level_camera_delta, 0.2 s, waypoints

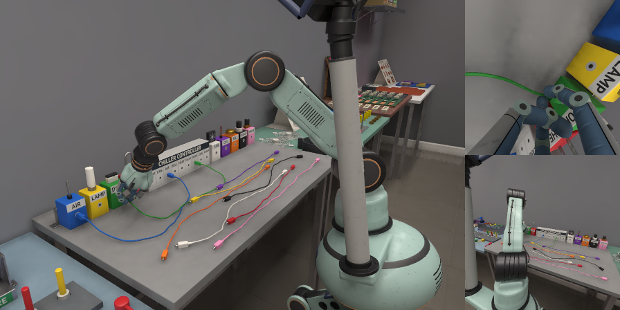R -317 496 949, -39 88 27, -72 -47 50, 17, tips 0 28 102, 9 5 147, -9 5 147. Base. Camera 1354, 0 34 94, 100 -1 0

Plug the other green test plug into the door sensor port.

R500500500500500500484t500500500i495498498m504498498 B500500500
